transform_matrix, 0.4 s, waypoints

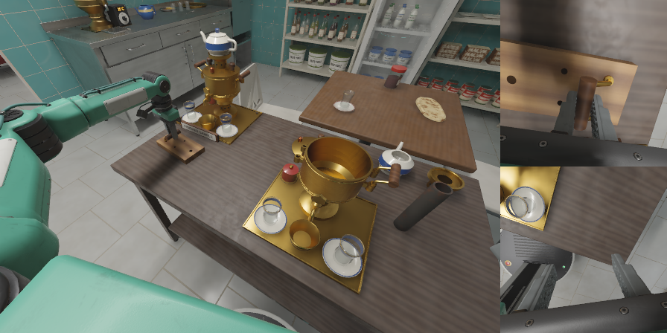R 334 -323 1001, 0 0 -100, 25 -97 0, 70. L 688 502 778, 0 0 -100, 39 92 0, 19. Base. Head 15 46. Camera 132 21 1277, 67 18 -72, 26 -96 0
right matrix: 0.967 0.254 0.003 0.334 0.254 -0.967 -0.004 -0.323 0.002 0.005 -1.000 1.001; gripper: 0.070
left matrix: -0.921 0.390 -0.001 0.688 0.390 0.921 0.004 0.502 0.003 0.003 -1.000 0.778; gripper: 0.019
base: 0.000 0.000 0.000
head: 0.266 0.800

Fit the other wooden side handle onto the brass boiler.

right matrix: 0.967 0.254 0.003 0.334 0.254 -0.967 -0.003 -0.323 0.003 0.004 -1.000 1.003
left matrix: -0.921 0.389 0.002 0.688 0.389 0.921 0.008 0.502 0.001 0.008 -1.000 0.819; gripper: 0.008
